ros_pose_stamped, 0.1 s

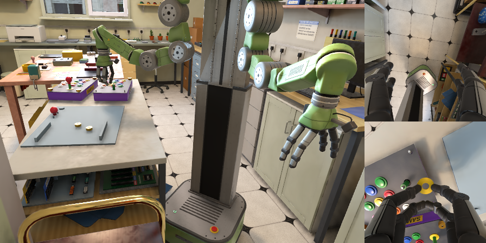R 141 -602 112, 1 0 -100, 97 24 1, 18, tips 18 -15 146, 18 20 147, -18 5 142, -18 -5 142. L 416 462 139, 0 0 -100, 79 -62 0, 126, tips 18 74 147, 18 -74 147, -18 -74 147, -18 74 147. Base. Camera 1109 442 494, -80 -45 -41, -50 86 3
right_pose: {position: {x: 0.1414, y: -0.6018, z: 0.1119}, orientation: {x: 0.616, y: 0.788, z: 0.003, w: 0.001}}
right_gripper: {position: 0.0182}
right_thumb: {thumb_x: 0.0180, thumb_y: -0.0146, thumb_z: 0.1462}
right_index: {index_x: 0.0184, index_y: 0.0196, index_z: 0.1470}
right_middle: {middle_x: -0.0184, middle_y: 0.0046, middle_z: 0.1418}
right_ring: {ring_x: -0.0184, ring_y: -0.0050, ring_z: 0.1418}
left_pose: {position: {x: 0.4163, y: 0.4618, z: 0.1386}, orientation: {x: 0.899, y: 0.438, z: -0.001, w: 0.000}}
left_gripper: {position: 0.1261}
left_thumb: {thumb_x: 0.0184, thumb_y: 0.0740, thumb_z: 0.1466}
left_index: {index_x: 0.0184, index_y: -0.0741, index_z: 0.1465}
left_middle: {middle_x: -0.0184, middle_y: -0.0741, middle_z: 0.1465}
left_ring: {ring_x: -0.0184, ring_y: 0.0741, ring_z: 0.1465}
base: {forward: 0.0000, left: 0.0000, turn_left: 0.000}

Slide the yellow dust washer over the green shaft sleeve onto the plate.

right_pose: {position: {x: 0.1035, y: -0.6158, z: 0.1174}, orientation: {x: 0.612, y: 0.791, z: 0.000, w: 0.001}}
right_gripper: {position: 0.0036}
right_thumb: {thumb_x: 0.0180, thumb_y: 0.0144, thumb_z: 0.1301}
right_index: {index_x: 0.0184, index_y: -0.0224, index_z: 0.1220}
right_middle: {middle_x: -0.0184, middle_y: -0.0214, middle_z: 0.1248}
right_ring: {ring_x: -0.0184, ring_y: 0.0211, ring_z: 0.1248}
left_pose: {position: {x: 0.4166, y: 0.4619, z: 0.1384}, orientation: {x: 0.899, y: 0.438, z: -0.001, w: 0.001}}
base: {forward: -0.0001, left: 0.0001, turn_left: 0.000}
